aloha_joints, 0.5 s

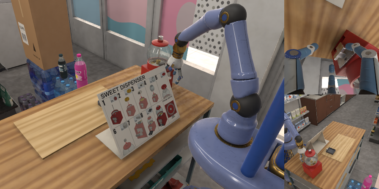R joints 24 26 4 104 -4 40 -4, 520 -172 132, 15 -7 -99, 96 -23 16, 81, tips 0 -48 147, 42 25 146, -42 25 146. Torso joints 574. Base. Camera -85 806 766, 53 -63 -56, -74 -67 5
[0.411, 0.451, 0.075, 1.823, -0.070, 0.704, -0.064, 0.57, 0.000, -0.048, 0.147, 0.042, 0.025, 0.146, -0.042, 0.025, 0.146, 0.574, 0.000, 0.000, 0.000]

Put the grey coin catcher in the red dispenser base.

[0.426, 0.356, 0.077, 1.920, -0.059, 0.702, -0.081, 0.57, 0.000, -0.048, 0.147, 0.042, 0.024, 0.146, -0.043, 0.025, 0.146, 0.574, 0.000, 0.000, 0.000]
